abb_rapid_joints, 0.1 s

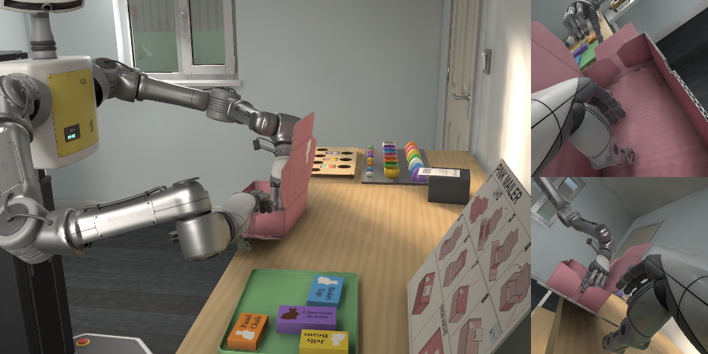R joints 32 47 -9 77 126 -72 -72, 672 -276 922, 18 70 -69, 17 67 72, 75, tips 11 5 134, 25 96 135, 6 96 135, -11 97 132. L joints 67 34 -64 84 91 -57 -30, 685 4 859, 1 0 -100, -10 100 0, 49, tips 13 -17 134, 25 -83 135, 6 -82 135, -11 -83 132. Torso joints 693. Base. Camera 924 -1341 1347, -19 94 -28, 98 19 -3
T_ROB_R: MoveAbsJ [32.0,46.7,-9.1,77.3,126.1,-71.8,-71.7], vmax, fine, tool0;
T_ROB_R: g_MoveTo 74.7;
T_ROB_R: Set_thumb [11.2,5.5,134.0];
T_ROB_R: Set_index [24.9,96.4,135.5];
T_ROB_R: Set_middle [6.3,96.3,135.3];
T_ROB_R: Set_ring [-11.2,97.1,131.6];
T_ROB_L: MoveAbsJ [67.2,34.0,-64.2,83.9,91.2,-56.6,-29.7], vmax, fine, tool0;
T_ROB_L: g_MoveTo 49.1;
T_ROB_L: Set_thumb [13.1,-17.3,134.3];
T_ROB_L: Set_index [25.0,-82.8,135.2];
T_ROB_L: Set_middle [6.0,-82.4,135.3];
T_ROB_L: Set_ring [-11.4,-83.5,131.8];
Set_torso [692.8];
Set_base [0.0,0.0,0.0];

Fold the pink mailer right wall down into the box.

T_ROB_R: MoveAbsJ [32.5,46.4,-9.3,76.3,126.0,-72.2,-71.9], vmax, fine, tool0;
T_ROB_R: g_MoveTo 74.6;
T_ROB_R: Set_thumb [10.8,5.5,133.9];
T_ROB_R: Set_index [24.8,96.8,135.4];
T_ROB_R: Set_middle [6.3,96.5,135.4];
T_ROB_R: Set_ring [-11.2,97.2,131.6];
T_ROB_L: MoveAbsJ [66.3,33.1,-64.5,82.1,91.2,-56.1,-31.4], vmax, fine, tool0;
T_ROB_L: g_MoveTo 48.1;
T_ROB_L: Set_thumb [13.1,-18.4,134.4];
T_ROB_L: Set_index [25.0,-83.1,135.3];
T_ROB_L: Set_middle [6.0,-83.3,135.6];
Set_base [0.1,0.0,0.0];
